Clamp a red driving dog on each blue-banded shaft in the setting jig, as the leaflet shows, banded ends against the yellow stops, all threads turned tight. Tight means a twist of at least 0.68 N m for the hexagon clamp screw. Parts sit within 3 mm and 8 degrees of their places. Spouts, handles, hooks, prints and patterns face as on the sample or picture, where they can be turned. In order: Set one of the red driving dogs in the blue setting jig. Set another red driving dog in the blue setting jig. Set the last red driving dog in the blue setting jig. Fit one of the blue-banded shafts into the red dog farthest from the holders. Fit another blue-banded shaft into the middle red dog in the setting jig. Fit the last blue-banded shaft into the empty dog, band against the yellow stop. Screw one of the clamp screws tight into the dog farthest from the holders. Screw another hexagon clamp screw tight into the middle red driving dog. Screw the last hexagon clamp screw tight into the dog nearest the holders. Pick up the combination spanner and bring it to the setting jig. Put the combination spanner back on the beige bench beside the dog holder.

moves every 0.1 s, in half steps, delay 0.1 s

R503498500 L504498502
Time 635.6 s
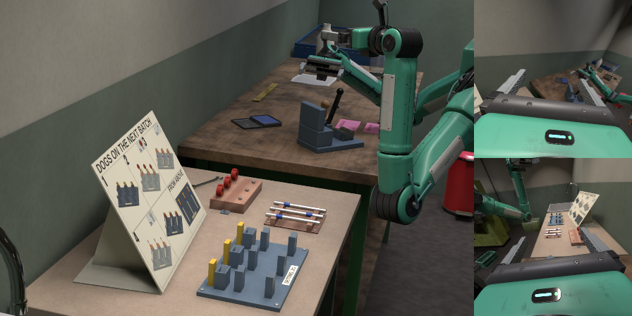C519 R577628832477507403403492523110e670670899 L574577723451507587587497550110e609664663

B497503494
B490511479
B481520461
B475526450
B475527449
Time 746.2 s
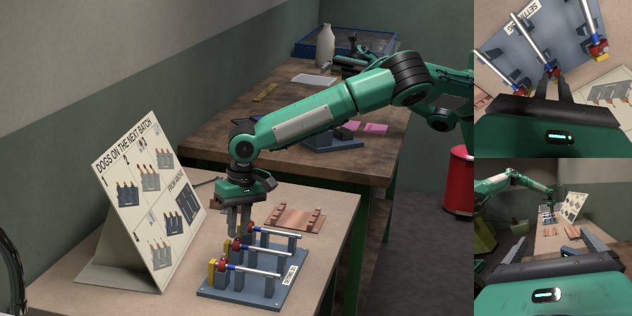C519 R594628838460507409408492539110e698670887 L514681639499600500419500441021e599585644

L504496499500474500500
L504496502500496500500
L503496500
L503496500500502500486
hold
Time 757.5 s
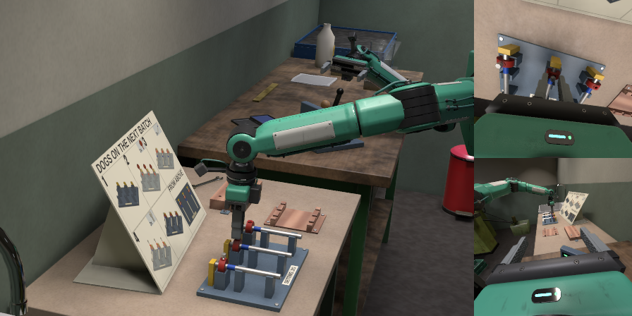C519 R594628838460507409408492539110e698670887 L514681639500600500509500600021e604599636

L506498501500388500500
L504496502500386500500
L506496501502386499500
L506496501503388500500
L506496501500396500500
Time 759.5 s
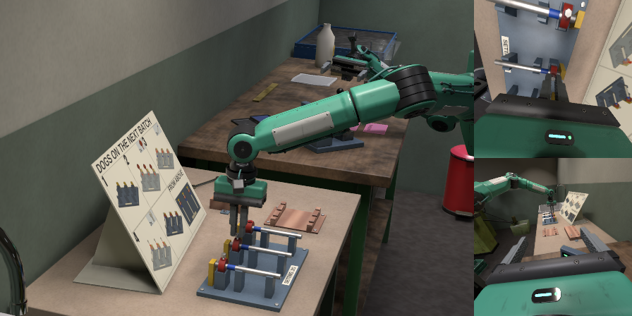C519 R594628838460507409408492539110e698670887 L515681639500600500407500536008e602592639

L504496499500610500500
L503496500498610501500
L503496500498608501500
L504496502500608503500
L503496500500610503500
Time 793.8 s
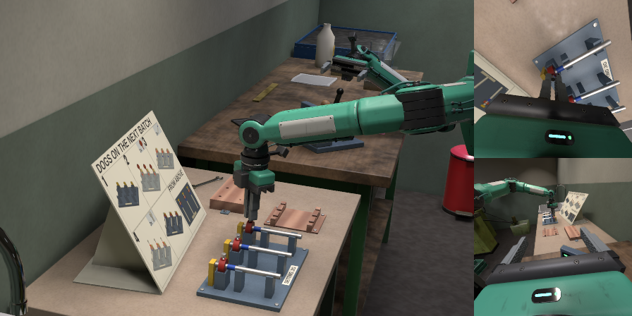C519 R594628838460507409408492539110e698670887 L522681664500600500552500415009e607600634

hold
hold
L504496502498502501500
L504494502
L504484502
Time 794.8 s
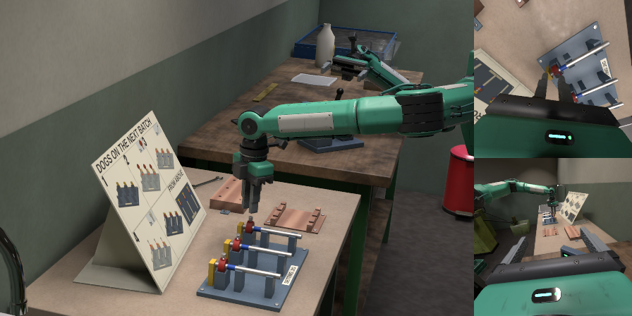C519 R594628838460507409408492539110e698670887 L521677668500600499552500415022e606604634

L490486547501494502500e477646535
L487492560500494500500
L484492568498494501500
L478492583498494501500
L474496594500492500500
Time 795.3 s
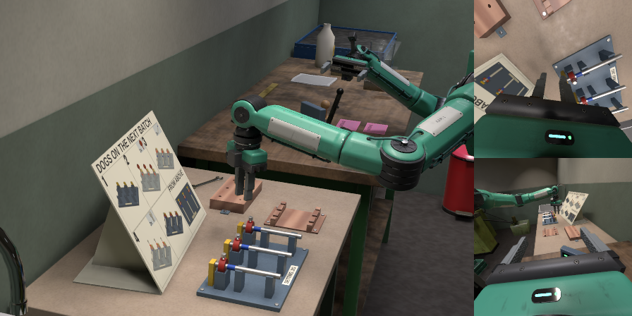C519 R594628838460507409408492539110e698670887 L517674681500600500556500417028e601633641

L472498604500492500500e442532577
L472498604500492500500e445514574
L472498601501492502500e447508575
L472498601501492502500e452506576
L472500601500492500500
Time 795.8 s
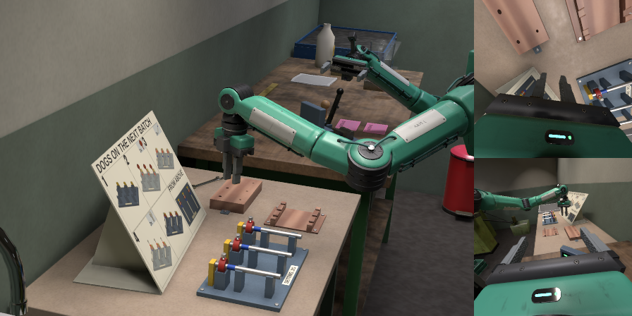C519 R594628838460507409408492539110e698670887 L509674708500600499562499421028e587641661

L470500602500492500500
L470500602501492502500
L472498601501492502500
L473500603501492502500
L473504603498492501500
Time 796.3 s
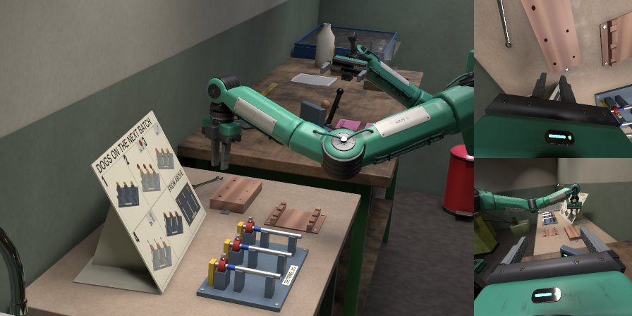C519 R594628838460507409408492539110e697670887 L501675735500600499568499426028e576643684

L472510601498492501500
L472520598501492502500
L474538591501492502500
L477554579501492502500
L485566557501492502500
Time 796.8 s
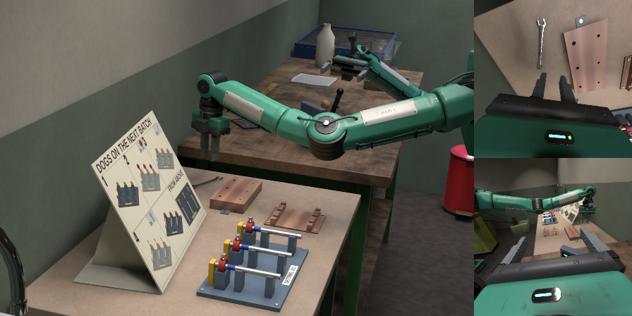C519 R594628838460507409408492539110e697670887 L494680761500600499573499432028e571640711

L492568535501494502500
L499554514e508516540
L501534504
L502514499
L504504499498500501500
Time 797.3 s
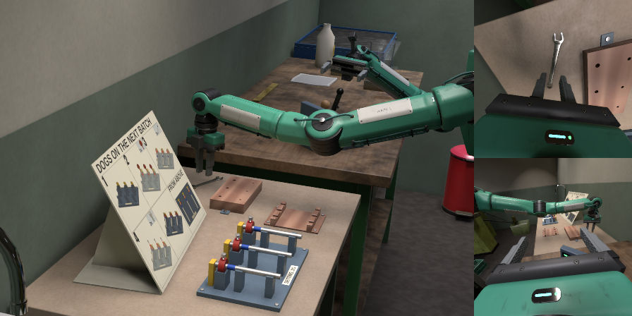C519 R594628838460507409408492539110e698670887 L491694770500600500576500435028e572642723

L504498499
hold
hold
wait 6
L503498497
hold
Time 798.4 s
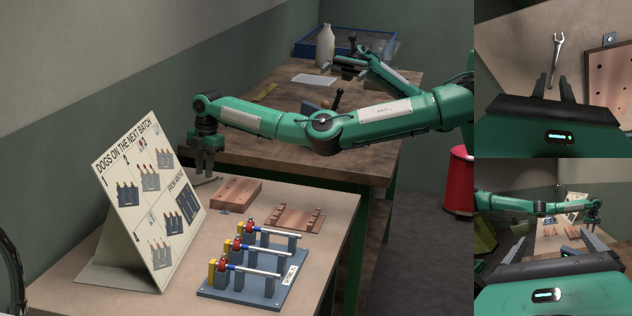C519 R594628838460507409408492539110e698670887 L491695770500600499576500435028e572642723

hold
L504498499
L502508499
L500518497
L500528497
L500530497
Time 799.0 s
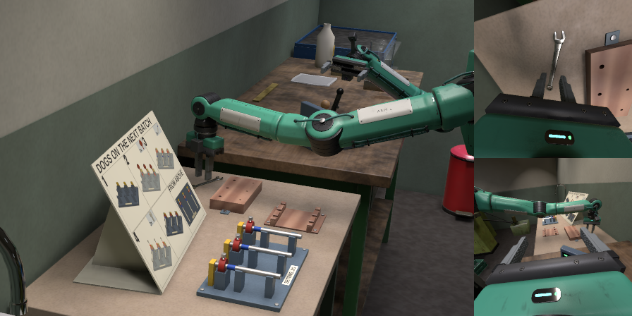C519 R594628838460507409408492539110e698670887 L490698770500600499576500435028e572643724

L500520497
hold
hold
L506496501500502500472
hold
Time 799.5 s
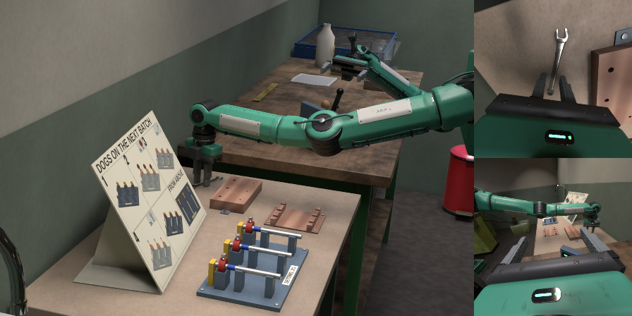C519 R594628838460507409408492539110e698670887 L490702769500600499576500435028e573643725

hold
hold
L504496499
L504484499
L504468499
L503440500
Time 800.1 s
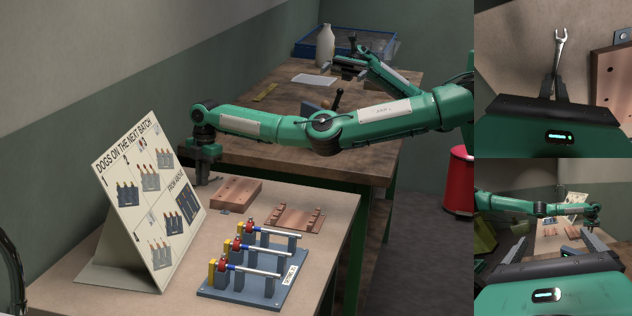C519 R594628838460507409408492539110e698670887 L490701769500600499575499434010e573643725

L505416496500498500500
L508400488501494502500
L518404475500488500500
L528428449502476499500
L537456425502466499500e509524426
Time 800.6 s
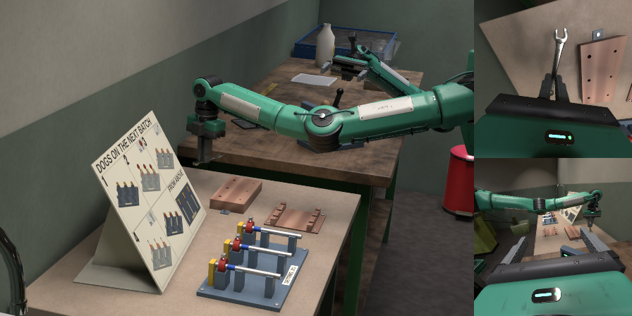C519 R594628838460507409408492539110e698670887 L491681767499600499578500437010e570638718

L542480413500462500500
L545488411499462498500
L545494411499462498500e521508403
L544498412502462499500e522486391
L545500411502462499500
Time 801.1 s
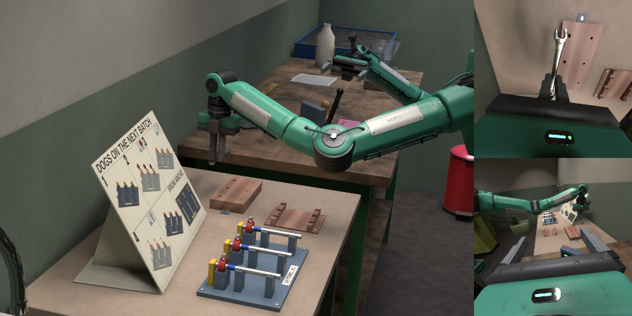C519 R594628838460507409408492539110e698670887 L501675746499600499594500466010e574644693

L544500409502460499500
L545502411500460500500
L544500412500462500500
L544500412499462498500
L544500412500462497500
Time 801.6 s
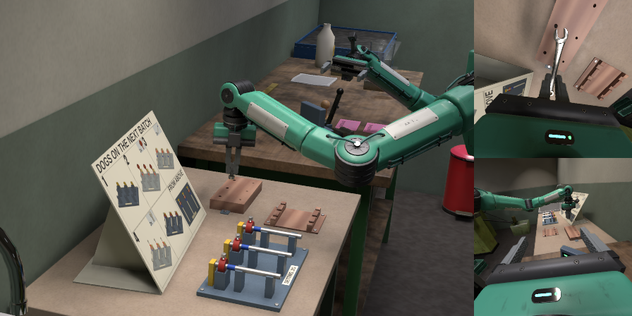C519 R594628838460507409408492539110e698670887 L512675722499600499600501500010e584642666

L544500412500462500500
L544498412500464500500
L547498412500464500500
L545500413500462500500
L545500413500462500500
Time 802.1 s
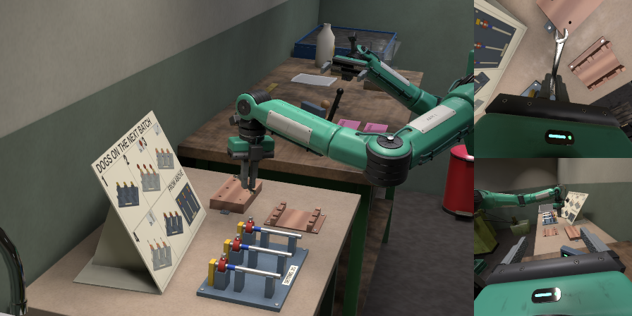C519 R594628838460507409408492539110e698670887 L522676698499600499594501534010e598630643

L544498415502462499500
L544498415502462499500
L545498413500462500500
L544498412500462500500
L544500412500464500500
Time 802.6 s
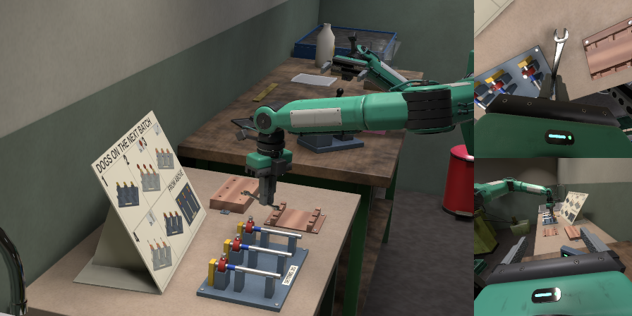C519 R594628838460507409408492539110e698670887 L533677675500600499576501565010e611595632

L541504414500466500500
L539506421500470500500
L528506443500482500500
L519506466
L511504485
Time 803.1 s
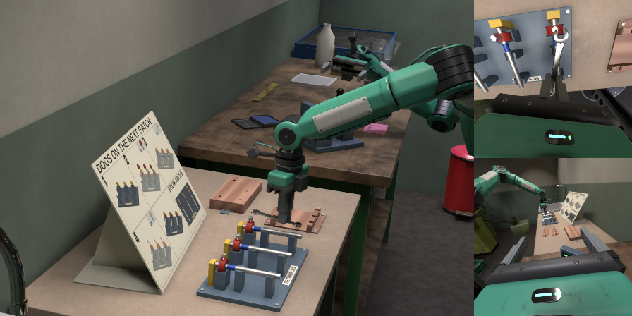C519 R594628838460507409408492539110e697670887 L542678654500600500555500583010e621578631

L506500495498500501500
hold
hold
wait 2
L501496502
L501496504
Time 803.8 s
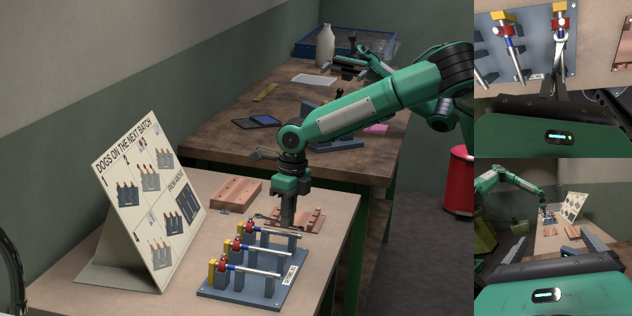C519 R594628838460507409408492539110e697670887 L543679652499600499555501583010e622577631

hold
L503498500
hold
hold
hold
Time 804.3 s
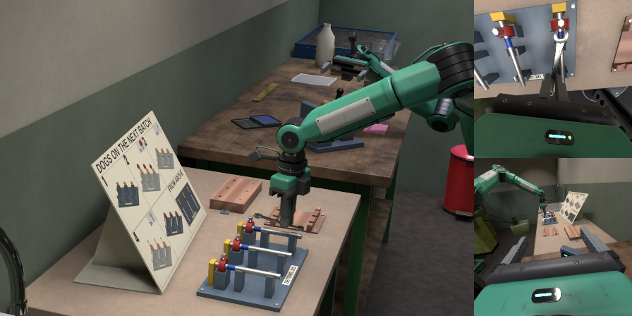C519 R594628838460507409408492539110e697670887 L543679652499600499555501583010e621577631

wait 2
L503506503502498499500
L502512506
L498512507500498500500
L489504506
L488498505
L490496503500502500500
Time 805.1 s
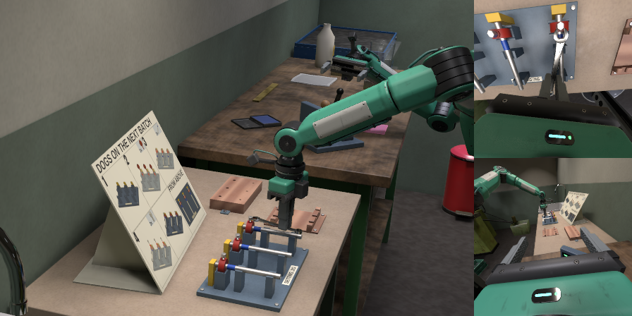C519 R594628838460507409408492539110e697670887 L542682653500600500554500584010e620580631

L491496495500514500500
L489498486500526500500
L488498482500532500500
L488498482500534500500
L485498481498536501500
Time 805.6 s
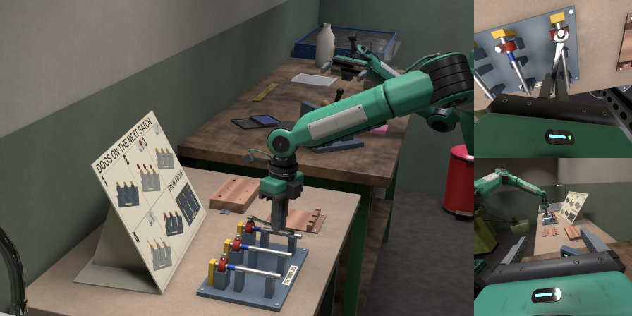C519 R594628838460507409408492539110e697670887 L538681651500600500566500575010e618583630

L486498483498534501500
L491498489498522501500
hold
hold
hold
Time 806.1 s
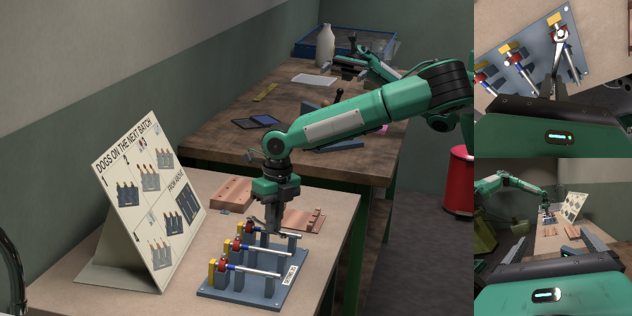C519 R594628838460507409408492539110e697670887 L535681648501600500580499560010e617586630

L496498495498512501500
L491498492498520501500
L494498492498516501500
hold
hold
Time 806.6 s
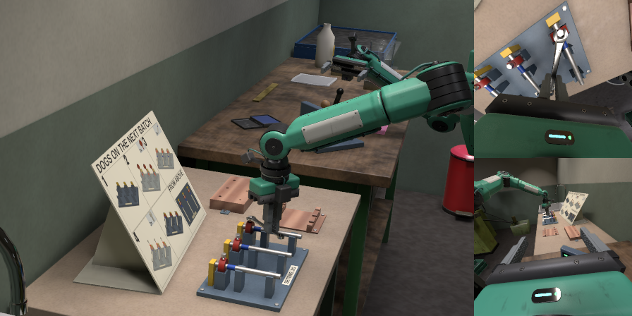C519 R594628838460507409408492539110e697670887 L534681647501600501584499555010e617587630

hold
L496498495497512503500
L494498492497516503500
hold
L495496494
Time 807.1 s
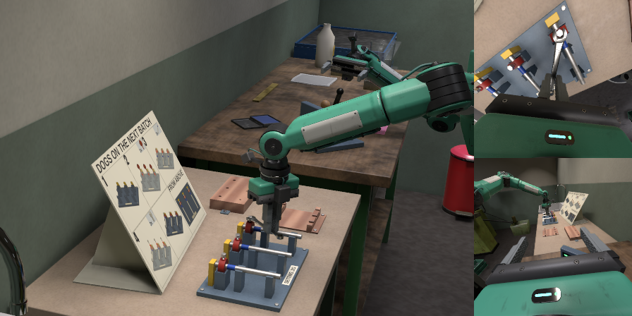C519 R594628838460507409408492539110e697670887 L534682647501600501586499552010e616588630

hold
hold
L502498499497500503500
L507498502497490503500
L509498505498484501500
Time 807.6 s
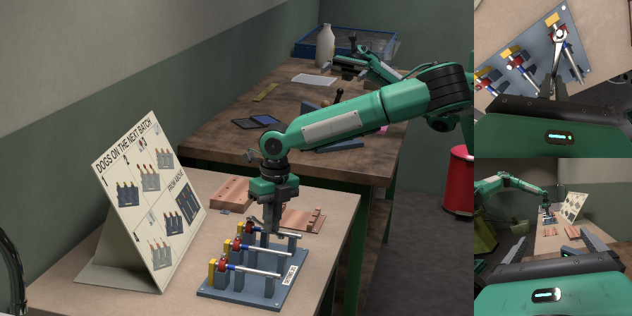C519 R594628838460507409408492539110e697670887 L534681648501600500584499554010e616588630

L512498505498482501500
L513498503498486501500
L514496499
L516494494
L518492490
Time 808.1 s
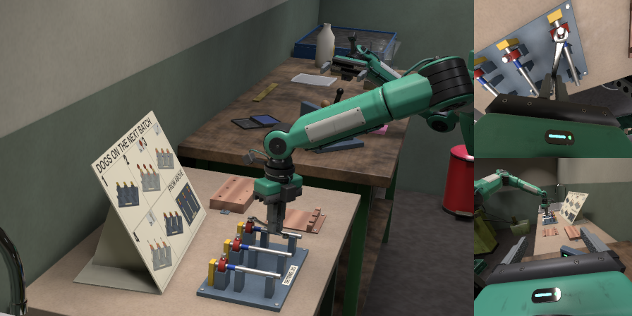C519 R594628838460507409408492539110e697670887 L536681648501600499578500563010e618584630

L514486491500498500500
L508478494500494500500
L504478492500484500500
L501482486500474500500
L502488483500470500500
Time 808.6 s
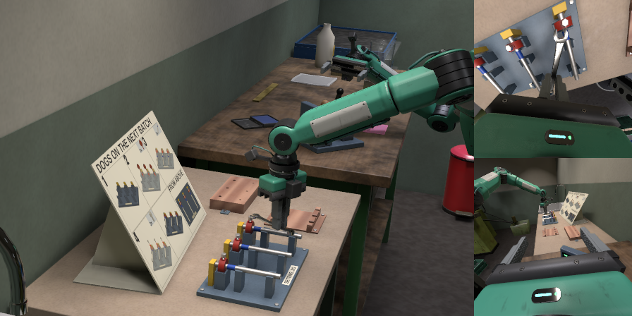C519 R594628838460507409408492539110e697670887 L538678645501600499572500569010e620581630

L503492482500468500500
L503494482500466500500
L503496482498466501500
L503498485498466501500
L503498485501466502500
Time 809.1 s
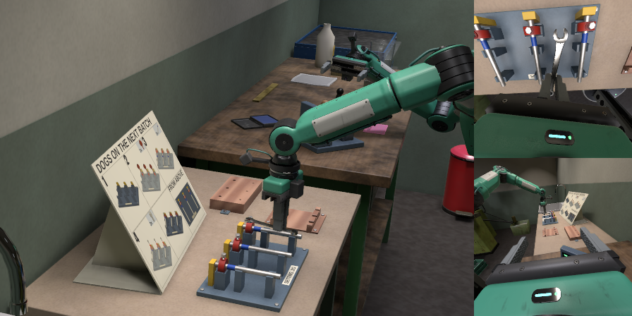C519 R594628838460507409408492539110e697670887 L538677640501600499548501588010e620579631

L503498479501468502500
L502500475500472500500e499508498
L504506476500482500500e497512497
L503510482500492500500e495514497
L502506490
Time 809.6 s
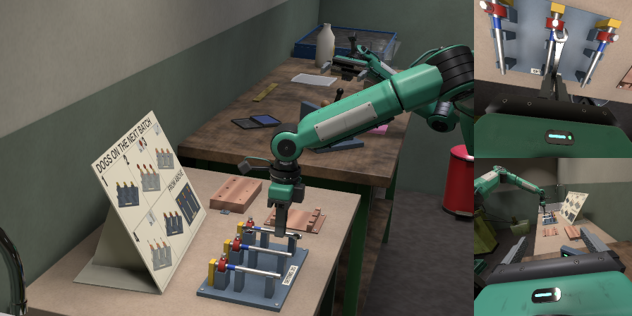C519 R594628838460507409408492539110e697670887 L538678635500600500527500596010e621579631

hold
hold
hold
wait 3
L502506499498500501500
L500512497498502501500
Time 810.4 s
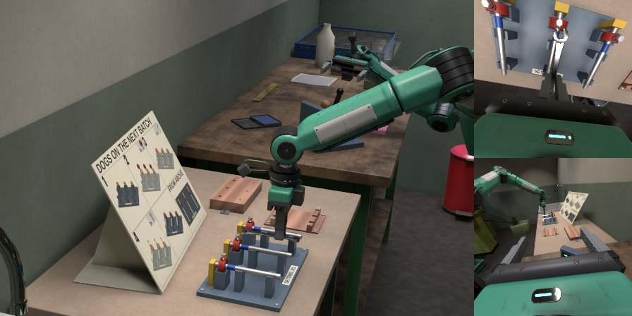C519 R594628838460507409408492539110e698670887 L538679634500600500526500596010e620579630

L495510497
L489502499
L487500500
L487498500500502500500
L490496490498512501500
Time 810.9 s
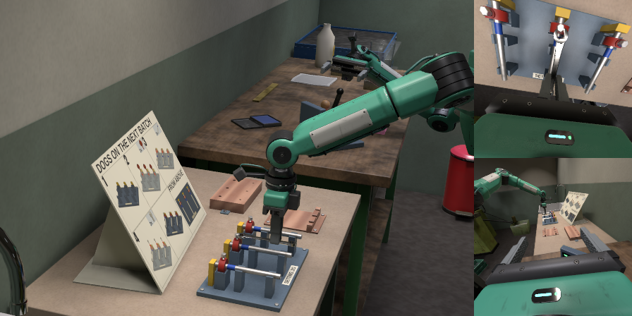C519 R594628838460507409408492539110e698670887 L535682634500600499527501596010e618583630

L493496482498524501500
L496496480500532500500
L495496478500532500500
L492496478498534501500
L492496478498534501500
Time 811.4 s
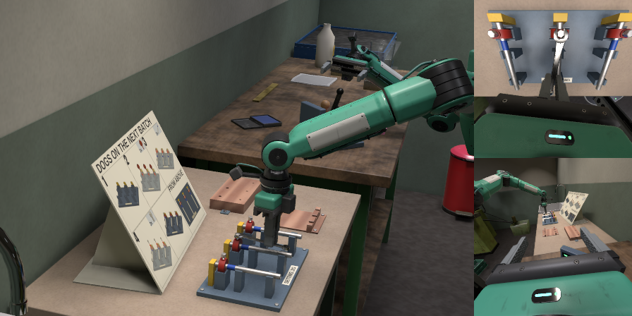C519 R594628838460507409408492539110e698670887 L533681629500600500549500587010e617586630

L491496479498534501500
L489496480498534501500
L493496485498524501500
hold
hold
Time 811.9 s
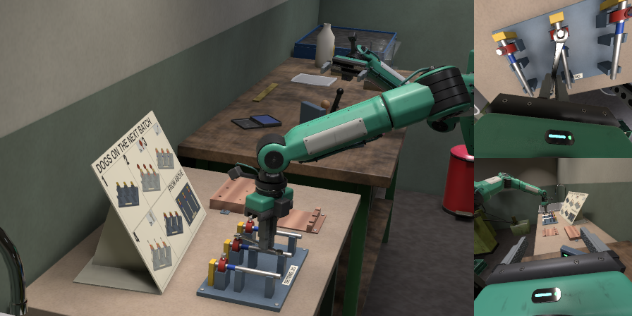C519 R594628838460507409408492539110e698670887 L530681625501600500567500574010e616590630

hold
L498496494498510501500
L496496493498512501500
L496496493498512501500
hold
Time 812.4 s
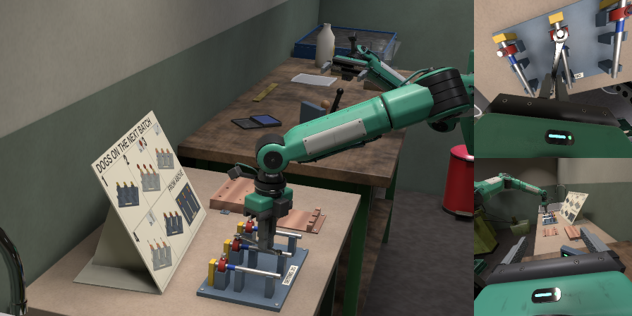C519 R594628838460507409408492539110e698670887 L530681625501600500569499572010e616590630

hold
L505498503497490503500
L513498510497478503500
L514498507497482503500
L514496499
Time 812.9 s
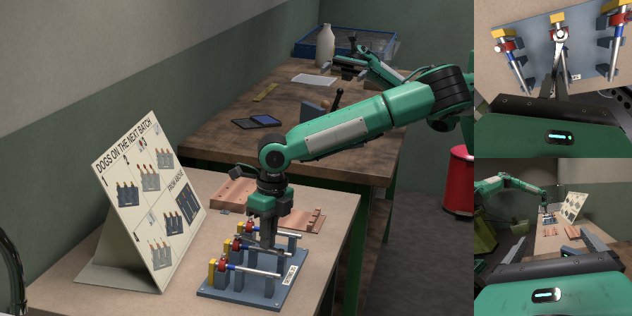C519 R594628838460507409408492539110e697670887 L531681626500600500562500578010e616589630

L519496495
L521494493
L518486493499496498500
L511476494499492498500
L504476492500480500500
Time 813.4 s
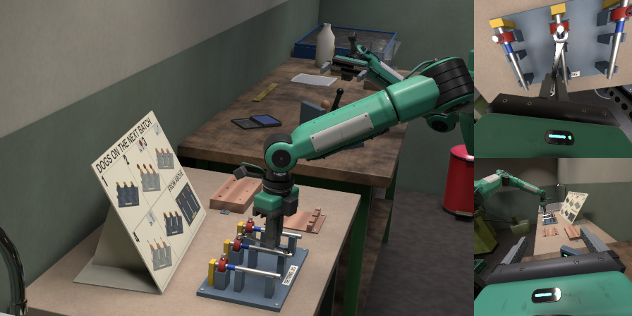C519 R594628838460507409408492539110e698670887 L534680625500600499560500580010e618585630

L498480488498470501500
L496486485497462503500
L496490483497458503500
L498494478496454501500
L495496475493452501500
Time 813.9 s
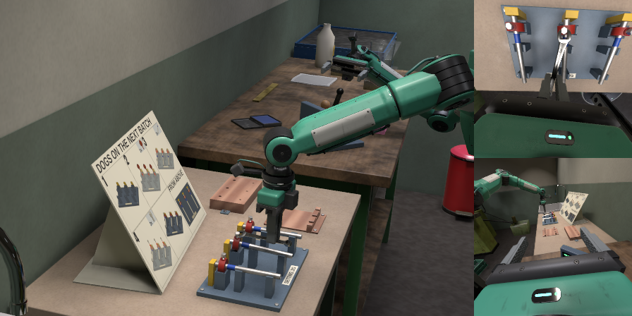C519 R595628838460507409408492539110e698670887 L533677625500600502540498592011e619584630

L497500471493450501500
L496502470493448501500
L493502464492448499500
L491504458492452499500
L493512457493462498500
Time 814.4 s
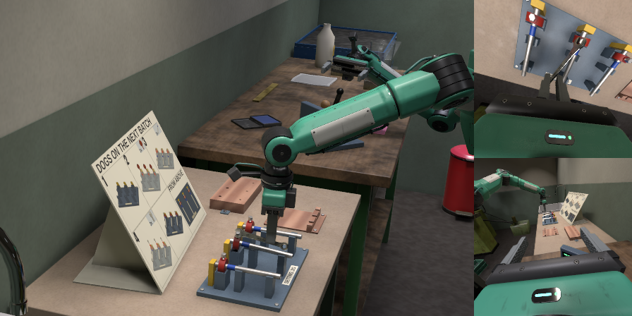C519 R595628838460507409408492539110e698670887 L532676621499600501508499600000e617584631

L498516478496480498500
hold
L504494502498496501500
hold
hold
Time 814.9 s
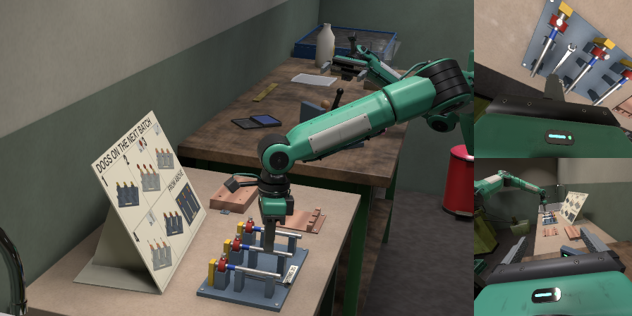C519 R594628838460507409408492539110e697670887 L531678616500600499495501600000e616586631

hold
R503498500
hold
hold
hold
